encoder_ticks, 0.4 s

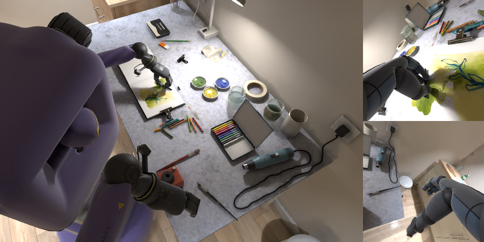R joints 80 24 -73 116 45 -102 79, 475 -63 1053, 0 0 -100, 100 0 0, 83, tips 17 -11 104, 26 92 107, 7 92 107. L joints -31 13 48 113 54 -62 -33, 224 521 792, 1 -1 -100, -99 -11 -1, 12, tips 17 -27 105, 26 -54 106, 7 -54 106. Torso joints 370. Camera 533 -221 1681, -15 53 -83, 96 29 1
2961,2325,1220,3369,2558,890,2951,83,17,-11,104,26,92,107,7,92,107,1698,2199,2595,3336,2661,1341,1672,12,17,-27,105,26,-54,106,7,-54,106,370

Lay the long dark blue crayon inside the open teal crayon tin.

2961,2324,1220,3369,2558,890,2951,83,17,-11,104,26,92,107,7,92,107,1710,2206,2587,3330,2651,1338,1682,2,17,-32,105,26,-49,106,7,-49,106,370
